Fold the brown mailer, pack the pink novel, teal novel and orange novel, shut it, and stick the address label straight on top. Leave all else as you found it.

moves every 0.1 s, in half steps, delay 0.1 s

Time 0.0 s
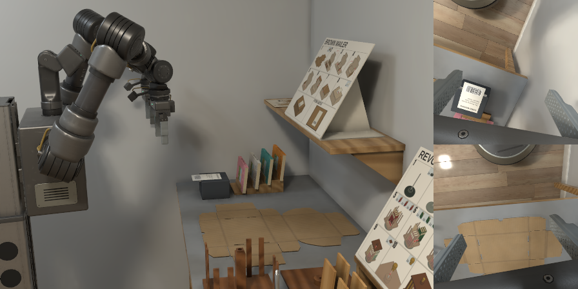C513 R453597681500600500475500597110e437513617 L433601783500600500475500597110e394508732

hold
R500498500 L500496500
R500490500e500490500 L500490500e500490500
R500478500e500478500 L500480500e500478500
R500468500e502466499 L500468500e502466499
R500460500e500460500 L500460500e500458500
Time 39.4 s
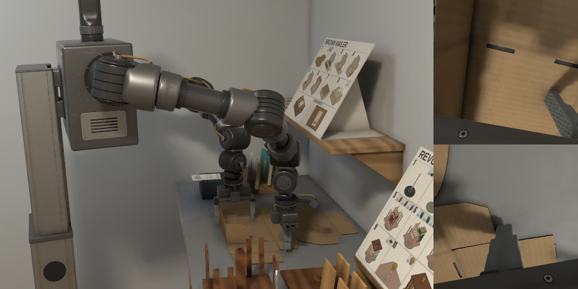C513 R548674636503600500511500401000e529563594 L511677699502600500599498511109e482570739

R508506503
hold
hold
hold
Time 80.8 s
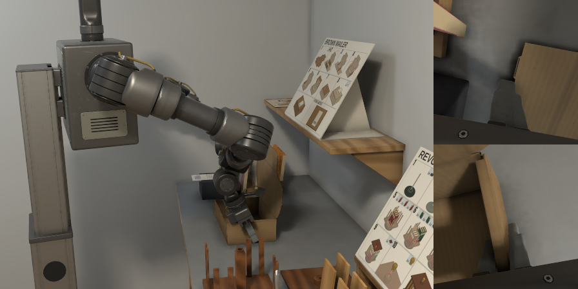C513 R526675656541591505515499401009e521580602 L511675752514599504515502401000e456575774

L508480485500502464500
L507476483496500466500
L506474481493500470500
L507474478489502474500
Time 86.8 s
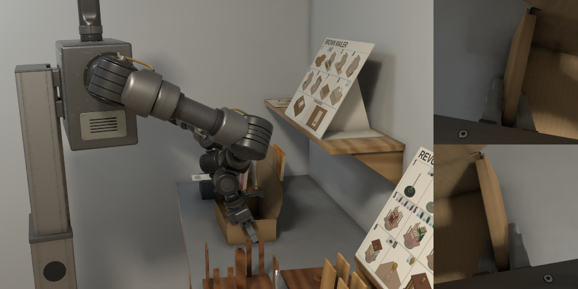C513 R526675656540591506515500401009e521580602 L517674712542591507516500401010e460586761

hold
hold
hold
hold
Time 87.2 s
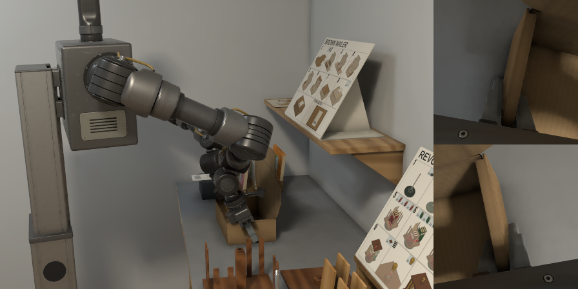C513 R526675656540591506515500401009e521580602 L517675712541591507516500401010e460586761

R509508500503500487517 L508510503502502490516
R507496501503498487500 L508498503
R509492500 L508492503
R504490500 L504490500
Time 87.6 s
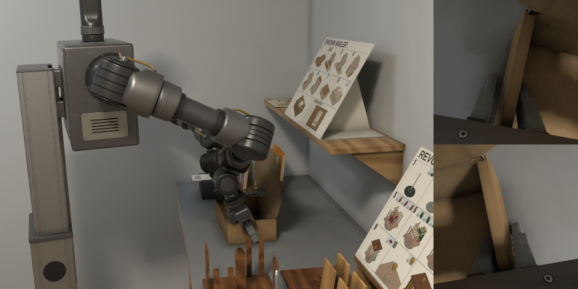C513 R526674656541591506515500401024e521580602 L517674713542591507515501401026e460586761

R494480496 L495480498
R482464496 L483464497
R470440498e511464526 L470440495
R461422498501498497505e517428552 L463428494499502498503
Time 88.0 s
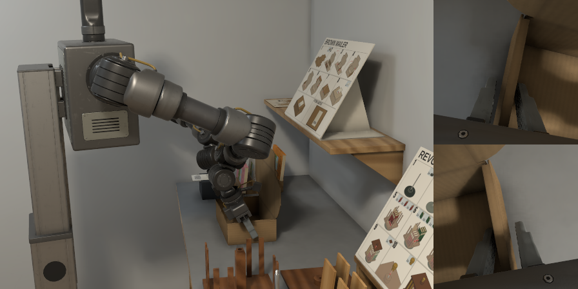C513 R523667655545589507516501401026e522577603 L514667712545589507515500401026e459584764

R460412491502498499500e520400562 L475440499503514501500
R466410482504496503527e522382547 L488462506509526504504
R489420465512492505500e534392478 L499476507513534507500
R512432449520484508531e541424382 L501478506513536507500
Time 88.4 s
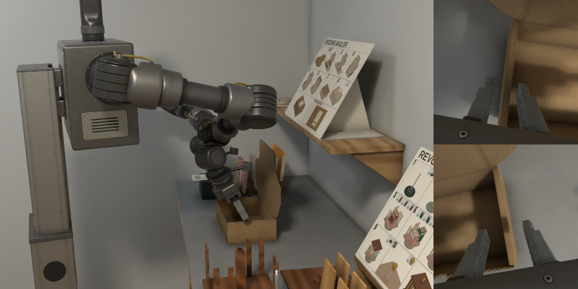C513 R517651653544589512519504402052e526561611 L510658712544589505503504400030e460579767

R527444439526482511500e535458300 L501478506513536507500
R533448438529480512532e508480260 L500478504513536507504
R534448442530480510500 L500478504513534507500
R532448448529480508520 L497478508511534508500
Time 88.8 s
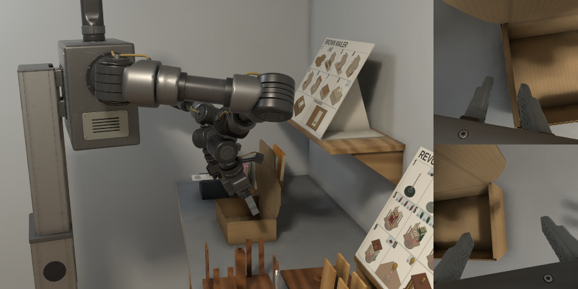C513 R522639641535588532529522407097e532550579 L511653714541591502477512403034e461573769

R527454457524482508500 L497478511511536508500
R522464469521486505500 L498478510510536506504
R511480483513492503500 L500480509512536505500
L498480510513534507500
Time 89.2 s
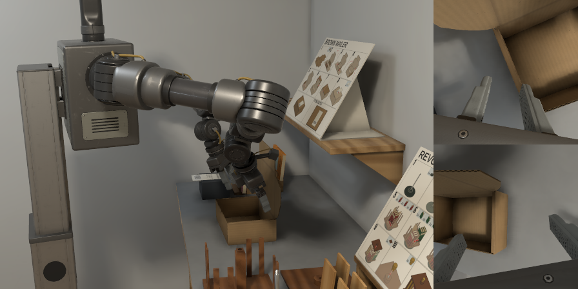C513 R527631633527583548537537415110e523549544 L510648715537593499454518413038e463567771

L501480515513534507500
L502480521511534508503
L506482542510536506500e488466524
L511484562510536506500
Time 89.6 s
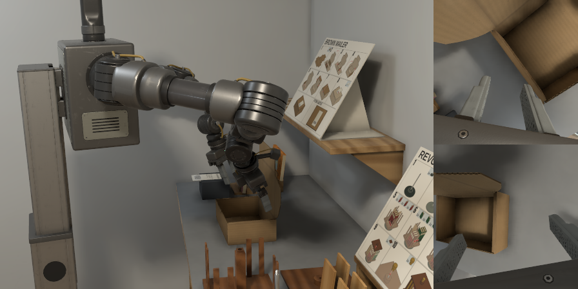C513 R527631633527583549538538415110e521549541 L511644720531595499431522431041e463560774

R500500500 L518486583512534505500
L520488600512532505500
L521490608510532506500
L522492610510534506500
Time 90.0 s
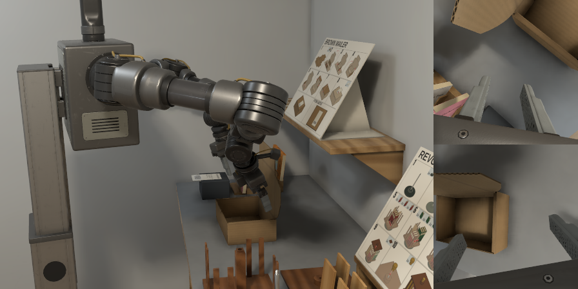C513 R527631633527583549538538415110e521549541 L514642737528596499418523449041e458555780

L523490607512534505500
L523490607512532505500
L524488604512532505500
L522490605510532506500
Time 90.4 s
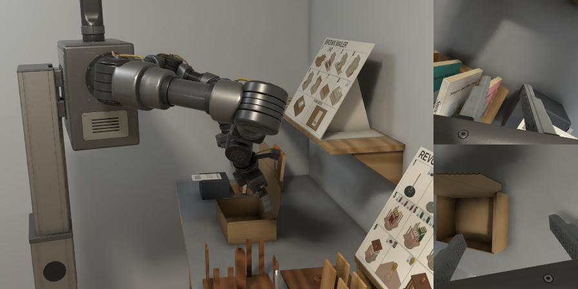C513 R527631633527583549538538415110e521549541 L519640758524597500407523471041e452551785

L520492587509526504500
L511494562508520503500
L508496534505512502500
hold
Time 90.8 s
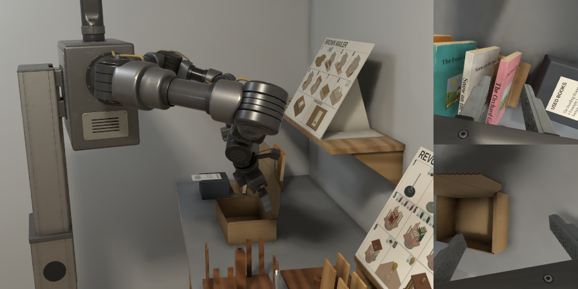C513 R527631633527583549538538415110e521549541 L522638774521598502403521489041e452547785

L500500500
hold
hold
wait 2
R497498499 L497498499
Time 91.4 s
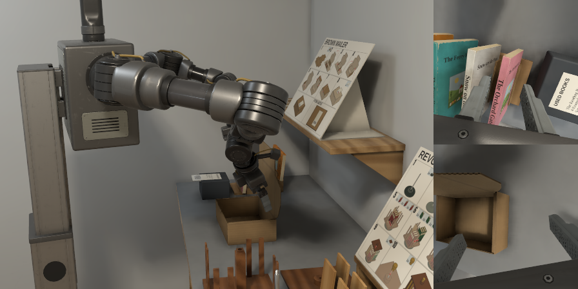C513 R527631633527583549538538415110e521549541 L522638775521598502403521489041e453547785

R496496497 L495498498
hold
hold
R498500501 L500500500
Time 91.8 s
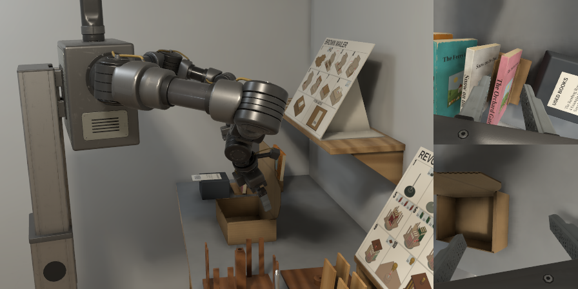C513 R527630633527583549538538415110e521549541 L522638775521598502403521489041e452547785

hold
L501500502
L500502513
L498504528
R500500500 L498508548
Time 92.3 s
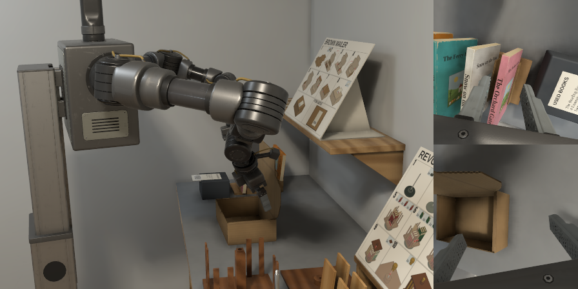C513 R527630633527583549538538415110e521549541 L522638776521598502403521489041e452547786

L500514561
L503526559
L507538544
L508546525e519516484
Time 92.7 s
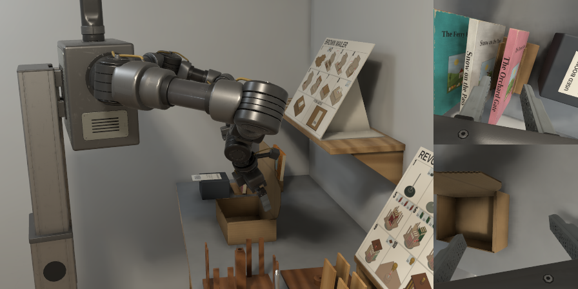C513 R526630633527583549538538415110e521549541 L522641787520598502403520489041e452548786

L509548509e524514481
L510536502e520512483
L506528499500500500490e515510486
L503516501
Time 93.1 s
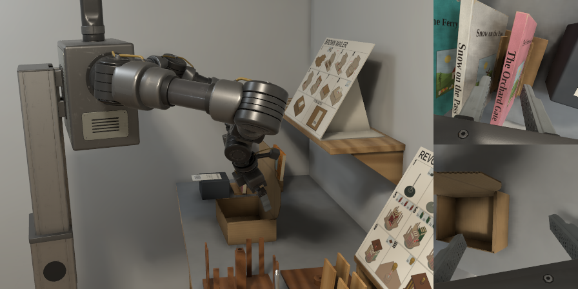C513 R527630633527583549538538415110e521549541 L524650790520598502403520489041e456552782

L500510500
hold
L500502500
L500500500500500500494
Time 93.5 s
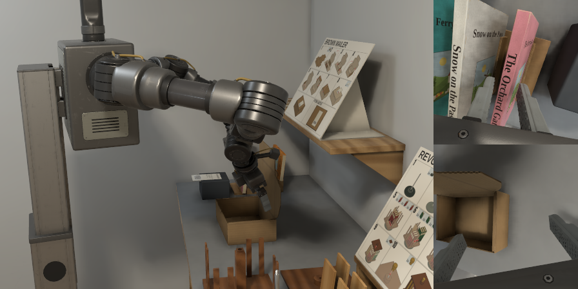C513 R527630633527583549538538415110e521549541 L524652790520598502403520489031e457553781

hold
L500500500500500500483
hold
hold
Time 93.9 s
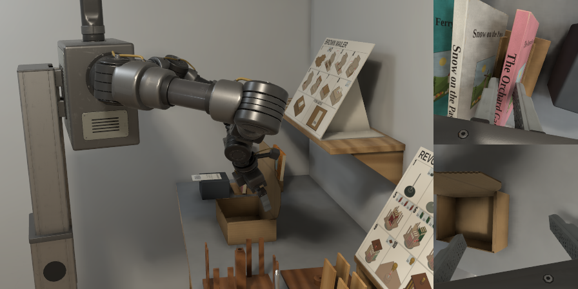C513 R527630633527583549538538415110e521549541 L524652790520598502403520489020e457553781

hold
L503500501
L503496501501500497500
L504490500
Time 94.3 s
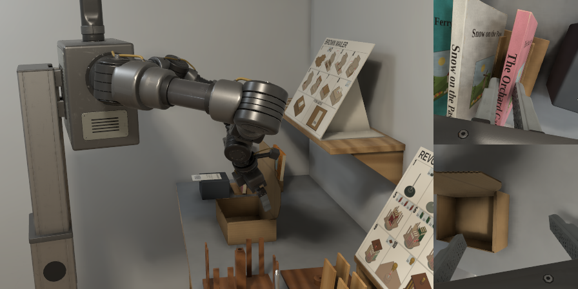C513 R526630633527583549538538415110e521549541 L524652790519598502402519489019e457553781

L507480501
L510470502
L512466501
L508464498
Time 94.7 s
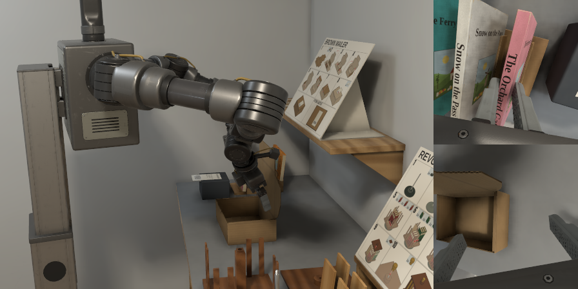C513 R526630633527583549538538415110e521549541 L524649790519598502402519489019e457550781

L495460491501500488500
L478454480503500480500
L465450462502500474500
L459448442502500468500
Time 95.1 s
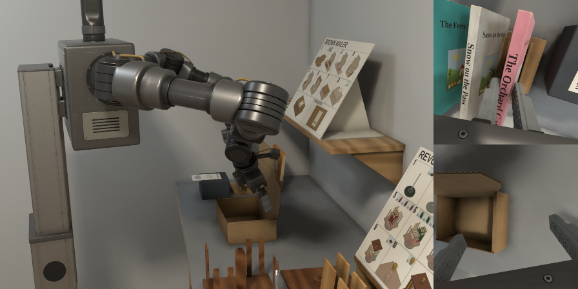C513 R527631633527583549538538415110e521549541 L522642788524597503403524489017e451546786

L456460419501498470500
L460468399502496472500
L465476392502496477500
L470480392501496479500
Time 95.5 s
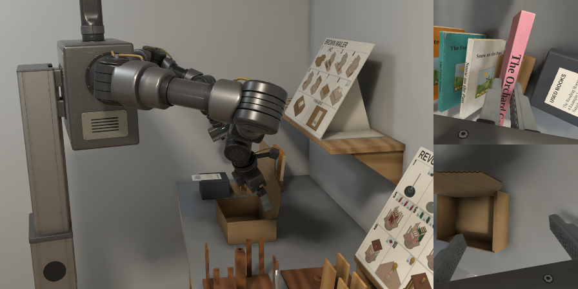C513 R526630633527583549538538415110e521549541 L514634773543590506411543489013e435544795

L479486389501498484500
L491490386501498488500
L501494383e592502451
L510496383e609496437
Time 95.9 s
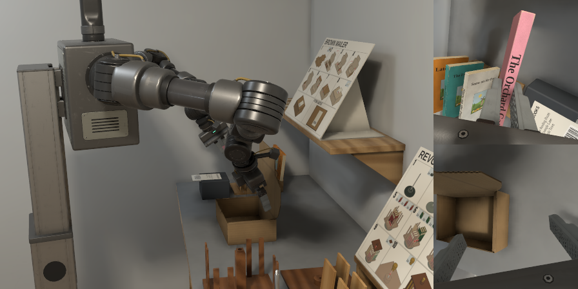C513 R526630633527583549538538415110e521549541 L509631751553584508417554487013e439547793

L514496383e616496419
L513498385e615494403
L512496384
L512496384
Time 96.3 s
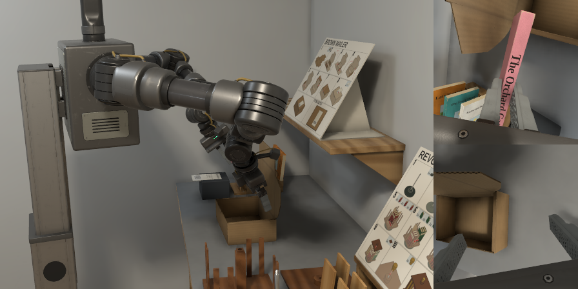C513 R527630633527583549538538415110e521549541 L512630724554584508417554487013e467545772

L512500384e597484369
L514502383e589470358
L517508384e577464351
L516514391e555484366
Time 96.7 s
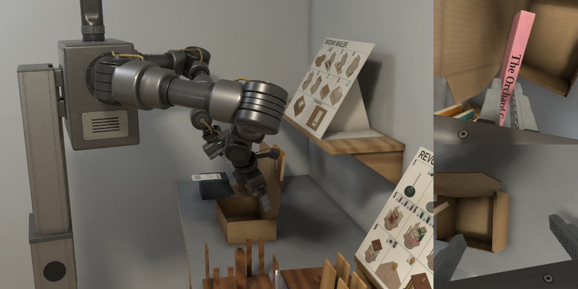C513 R527630633527583549538538415110e521549541 L515630704554584508417554487013e482543752

L513516410e535502397
L508512436
L505506466
hold
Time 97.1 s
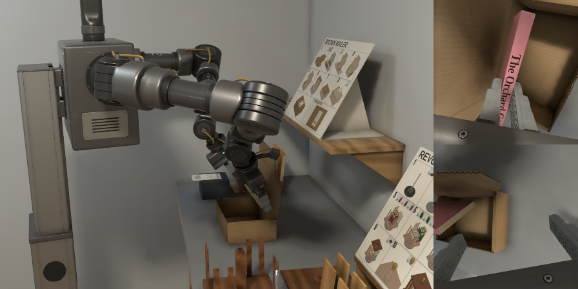C513 R527630633527583549538538415110e521549541 L518633685553584508417554487013e490541730

L500500500
hold
hold
L503514501
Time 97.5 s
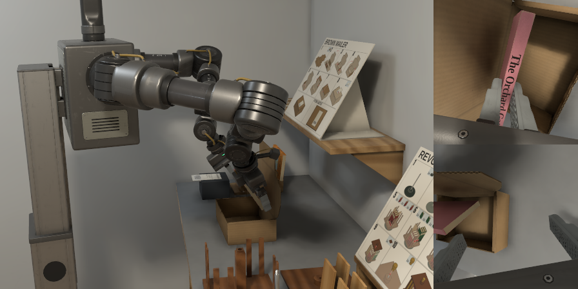C513 R527630633527583549538538415110e521549541 L518634683553584508417554487013e491542728

L507530501
L510552502
L512566501
L514574502502500499500
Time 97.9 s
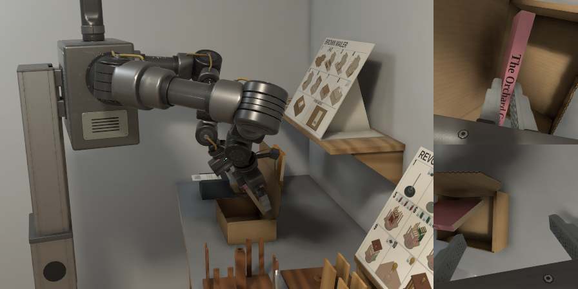C513 R527630633527583549538538415110e521549541 L519639683553584508417554487013e490547729

L519568502
L515554503
L510534502
L505520502
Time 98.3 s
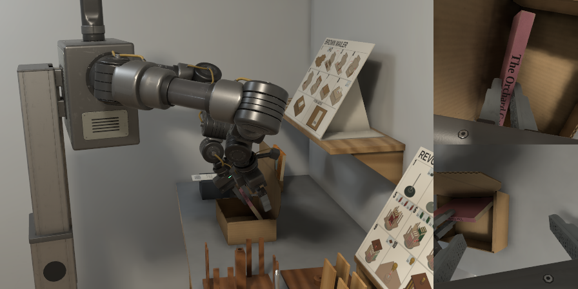C513 R527630633527583549538538415110e521549541 L523653684553584509417554488013e489557729

L503512501498500501513
L503506501
L505502502497500504529
L498506501497502513500
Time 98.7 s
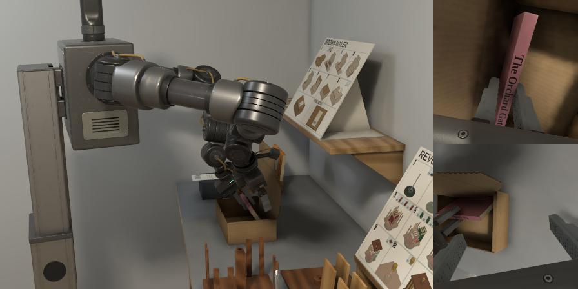C513 R527630633527583549538538415110e521549541 L524657684553584508417554487025e488559729

L491512500497500520519
L486520498497500524500
L487526497497500524519
L493532499497500524500
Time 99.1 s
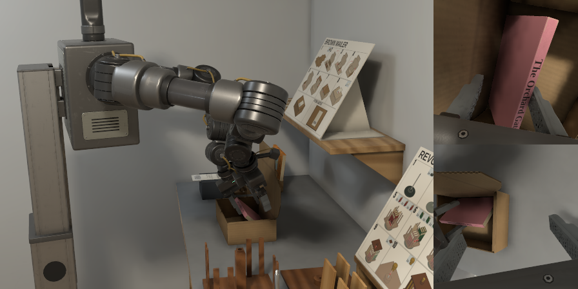C513 R527630633527583549538538415110e521549541 L522659684543590506411544486058e488559730

L495536498497500524516
L500538500496500522500
L502540499497500520500
L501538502498500514500
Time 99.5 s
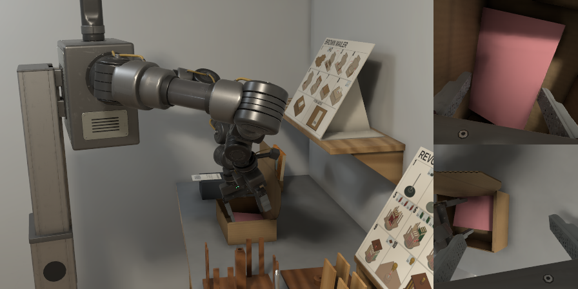C513 R527630633527583549538538415110e521549541 L521666684527596504405528486088e487562728

L498534501497500508500
L496522500499500503500
L491518500500500500503
L490508498
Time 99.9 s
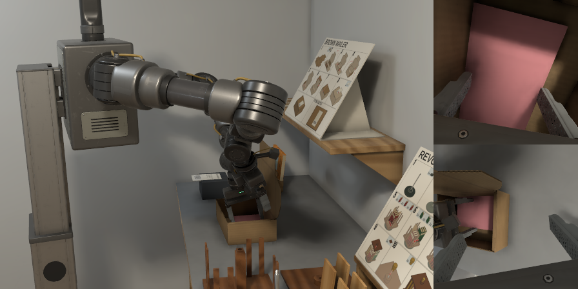C513 R526630633527583549538538415110e521549541 L522671684520598503403520485086e487565726

L488492499
L486460498
L487424500501500497480
L481404507
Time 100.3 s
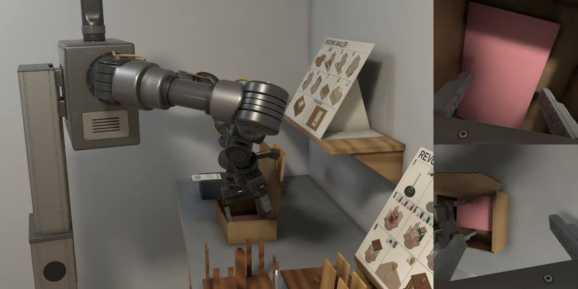C513 R527631633527583549538538415110e521549541 L520668684520598503403520485090e487563728

L477404521500500500472
L476426555501500497500
L479454587502502495491
L478472606501502493500e465466599
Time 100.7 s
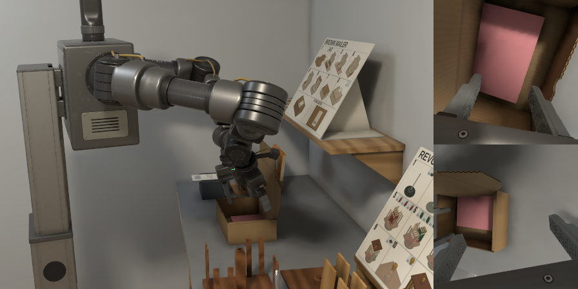C513 R527630633527583549538538416110e521549541 L515649690522598503403522486056e486549742

L479476608501502493493e459466600
L484474609501502493500
L488474605502502495500
L498474606500500496500
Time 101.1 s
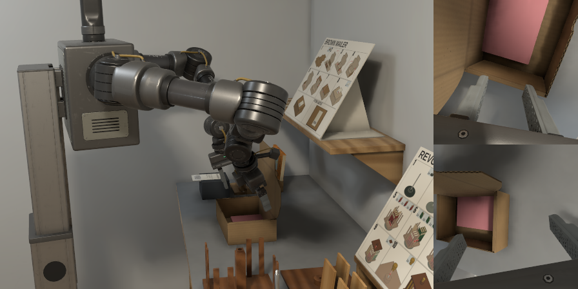C513 R527630633527583549538538415110e521549541 L512645709527596503404527487046e479544757

L509476605
L516476606
L522474605
L532476603502500499500
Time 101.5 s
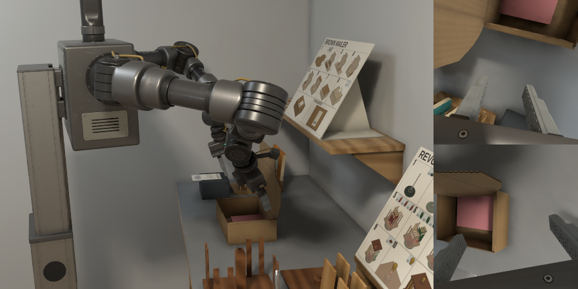C513 R527630633527583549538538415110e521549541 L513640731528596503405529488046e467539773

L540478601e464478532
L552482593501502497500e479486520
L564484586e490490507
L572488580500500496500e506496495
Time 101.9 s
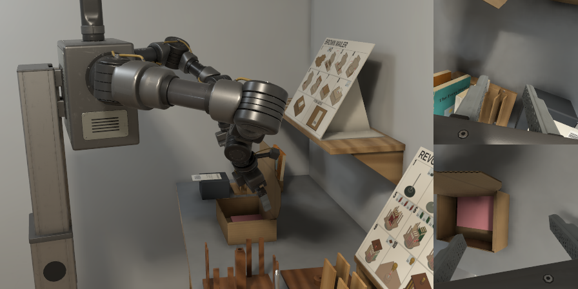C513 R526630633527583549538538415110e521549541 L522635753529596503405530488046e459535781

L577488580502500495500e512502489
L578488579502502495500
L575490576
L561492563500500496500
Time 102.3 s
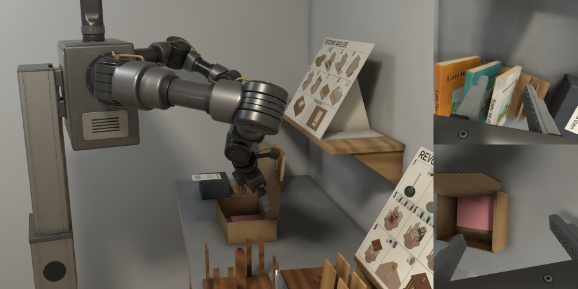C513 R527630633527583549538538415110e521549541 L536633768532595503406532489046e461536779

L544492547
L523496524501500497500
L508498507
hold
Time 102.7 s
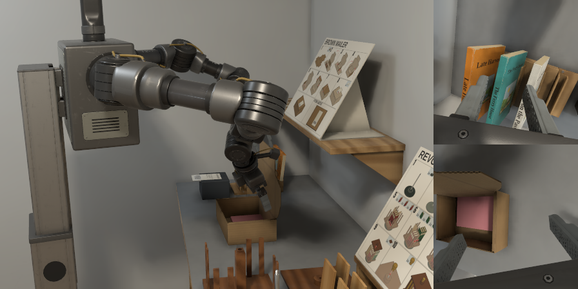C513 R527630633527583549538538415110e521549541 L545632778533594503406534489046e466538774

hold
L500502513
L501504529
L500508547
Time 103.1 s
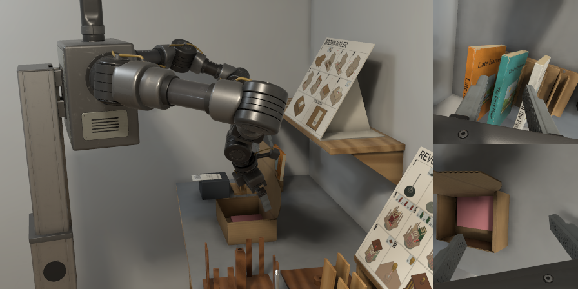C513 R527630633527583549538538415110e521549541 L545632779534594503407534489046e466538774

L499514559
L502524557
L509532545
L515542524
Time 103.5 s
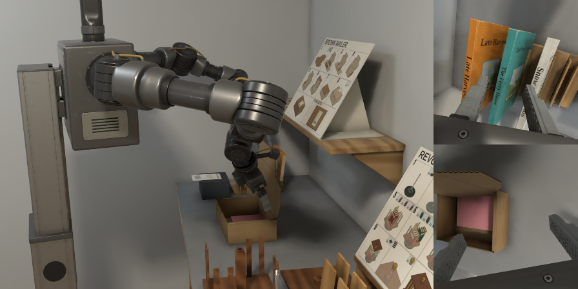C513 R526630633527583549538538415110e521549541 L545635789534594503406534489046e467542773

L516544510
L514540502
L510530502502500499489
L507520501
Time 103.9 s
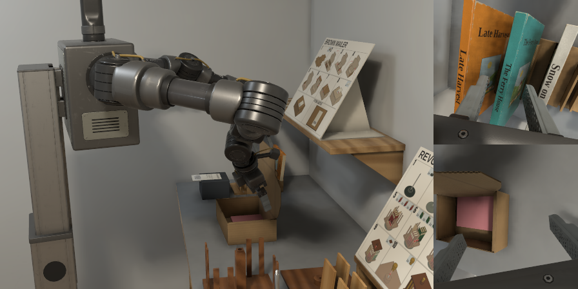C513 R527630633527583549538538415110e521549541 L549644792534594503406534490046e472553766

L503510501
L500506500
hold
hold
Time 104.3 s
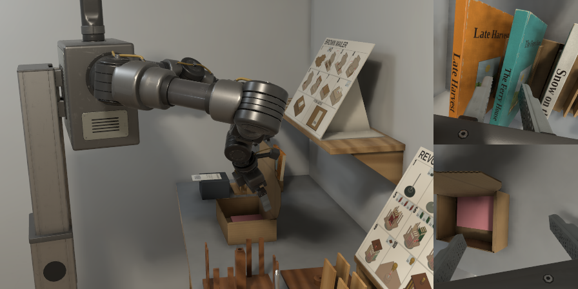C513 R527630633527583549538538415110e521549541 L549646793534594503407534490035e472555764

L502498499500500500494
hold
L500500500
hold
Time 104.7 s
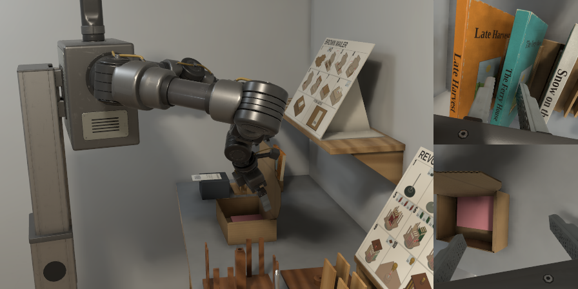C513 R527630633527583549538538415110e521549541 L550646793534594503407534490029e473555764

L500500500500500500478
hold
hold
hold
